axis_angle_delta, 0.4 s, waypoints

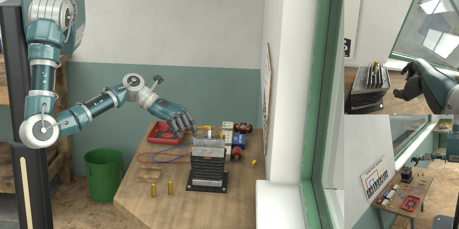R 465 -192 197, 44 -3 -90, 73 -57 38, 30, tips 16 15 125, 15 78 126, 7 43 74, -10 40 66, -21 39 60. Base. Camera 476 -1678 829, -3 93 -36, 100 4 0

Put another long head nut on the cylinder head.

position: -9.9 -4.9 -12.3; rotation: -0.01 0.96 0.27 26.5; thumb: -0.1 -0.1 0.0; index: 0.0 0.0 0.0; middle: 0.0 0.0 0.0; ring: 0.0 0.0 0.0; little: 0.0 0.0 0.0
base: 0.0 0.0 0.0
